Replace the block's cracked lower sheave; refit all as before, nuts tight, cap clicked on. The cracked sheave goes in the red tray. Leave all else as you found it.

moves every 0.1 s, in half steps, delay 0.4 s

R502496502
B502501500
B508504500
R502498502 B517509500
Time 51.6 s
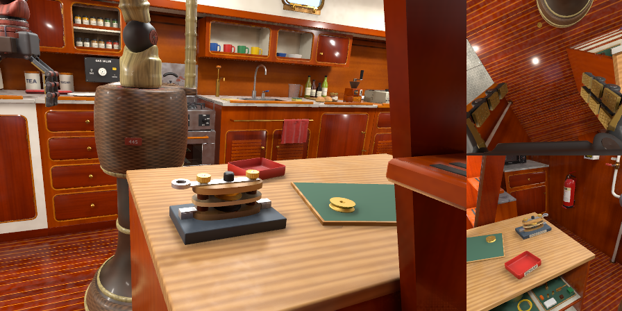C515 R369530456500600500600500509132e392382521

B524513500
B530515500
B534517500
B535518500
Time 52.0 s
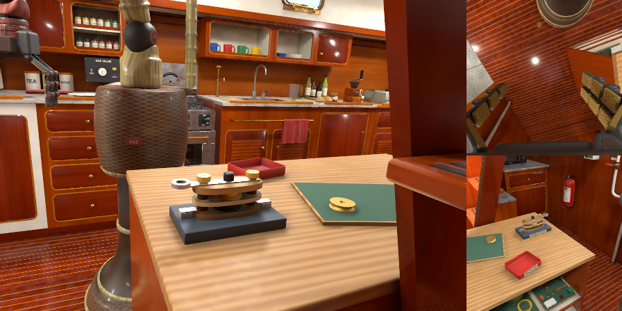C515 R370529454501600500600499509132e392382520

B534518500
B531516500
B526513500
B519509500
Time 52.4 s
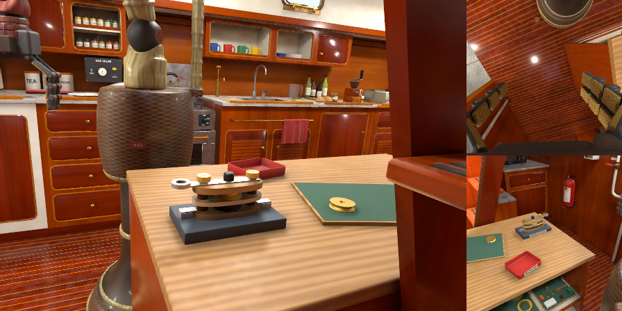C515 R379530441500600500600500509132e400382508

B511505500
hold
R497496504
hold
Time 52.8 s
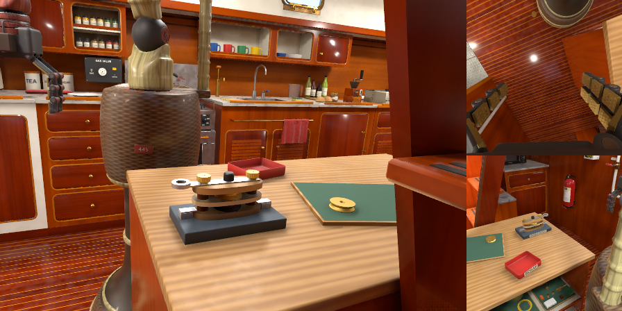C515 R386530430500600500600500509132e408382496

hold
hold
hold
hold
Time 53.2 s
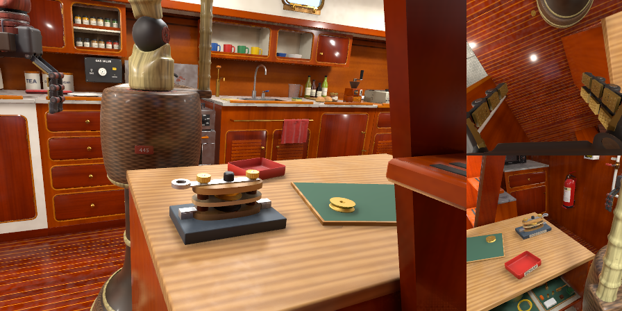C515 R386529429500600500600500509132e409381494

hold
R526496495500504500460
R552498485500512500460
R583498475500520500460
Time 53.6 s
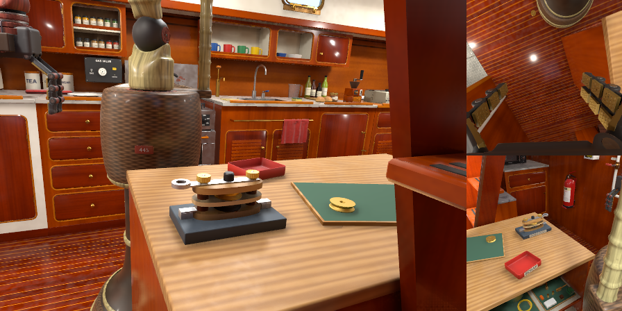C515 R386530428500600500600500509132e409382493

R603496470500528500500
R613496467498532500500
R613496467498534498460
R611496467500536498460
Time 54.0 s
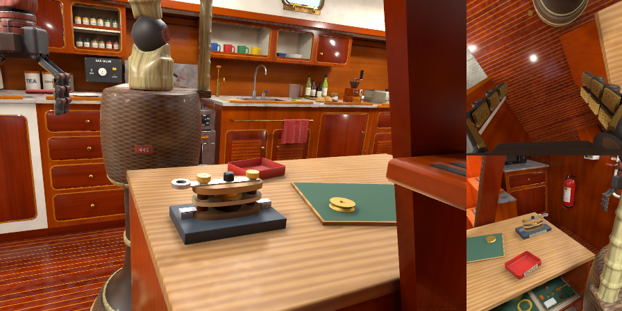C515 R393530426500600500600500502132e411382492

R609496467500536498460
R610496465498536498460
R611496467497536496460
R610496465497538496460
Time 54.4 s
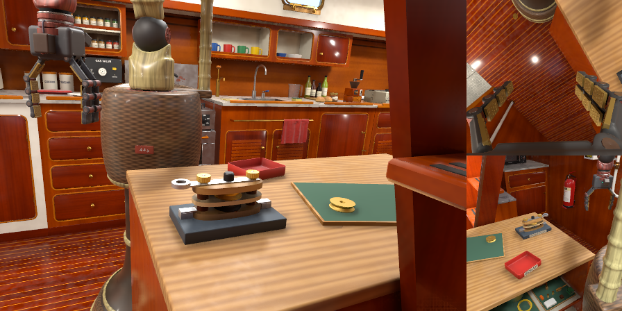C515 R417530418499600500598501478112e422383489

R608496465500538498460
R610496465500536498463
R608498465498536498500
R608496465498536498500
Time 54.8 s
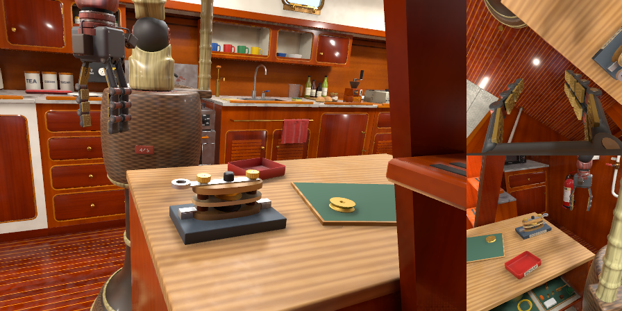C515 R441529411499600500588501453075e433385485

R609496467500536498500
R609496467500536498500
R606498466498536498500
R604496466497534496500
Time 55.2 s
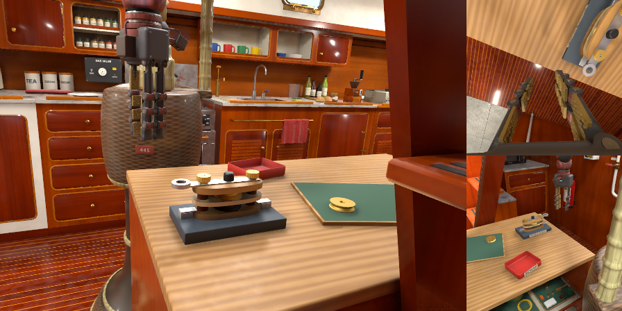C515 R465530403499600500572501431039e444390480

R599496469499532496500
R577496476500524498500
R552496485498514498500
R524496495
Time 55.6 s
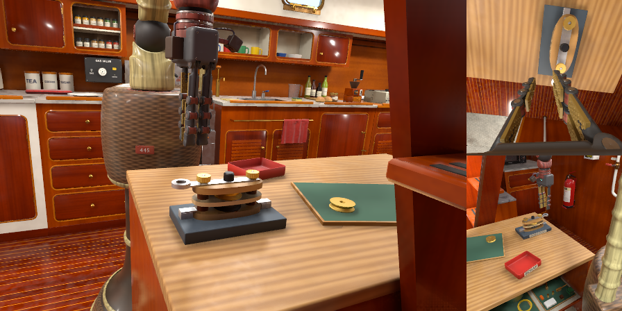C515 R488529395499600500551501414034e456397475

hold
hold
hold
R498498500
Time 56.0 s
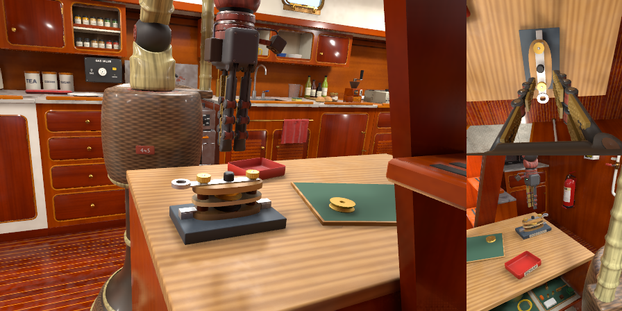C515 R504530390499600500538500407034e465403471

hold
hold
R496494503
hold
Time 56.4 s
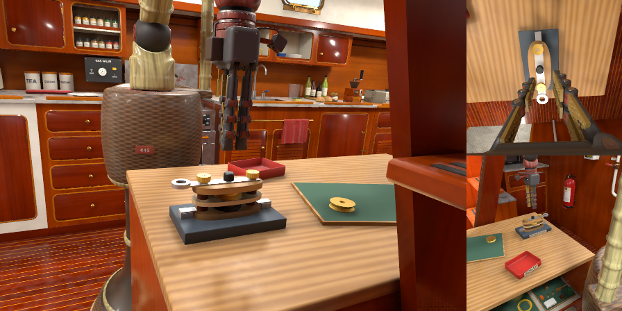C515 R504529390500600500538500407034e465403471

hold
hold
R500512512
R501530522500498500500
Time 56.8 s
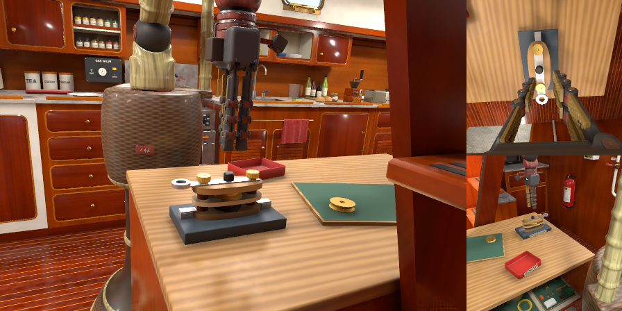C515 R504529390500600500538500407034e465403471

R501550522
R500556514500498500500
R499546508
R498528502
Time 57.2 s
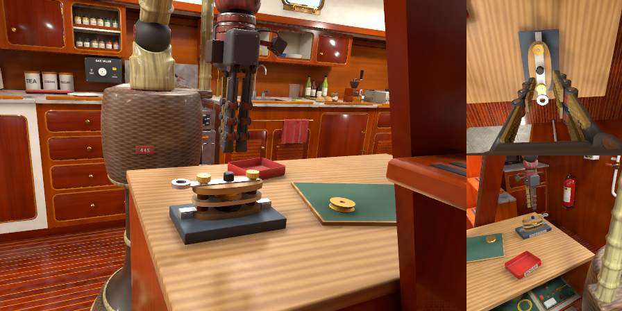C515 R504531391500600500538500407034e465404471

R496518503
R497516504
R498508502
hold
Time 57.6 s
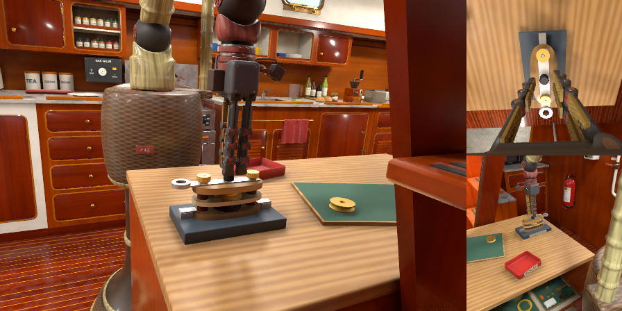C515 R505542394500600500539500408034e467408469

hold
R496496503500500500466
hold
hold
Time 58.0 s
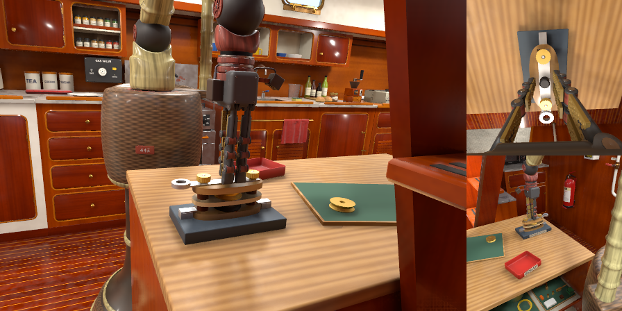C515 R505546394500600500539500408034e468410467

hold
hold
hold
hold
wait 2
